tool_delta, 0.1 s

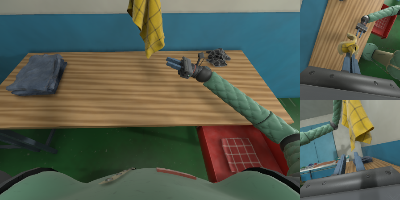R 95 408 522, -93 -37 5, 6 0 100, 25. L -48 48 576, 25 97 4, 17 0 -99, 2. Base. Head 0 54. Camera 1496, 0 82 58, 100 0 0

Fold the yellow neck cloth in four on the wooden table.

R495498513500512501500 L502500495497500512498 B500500500 E500499
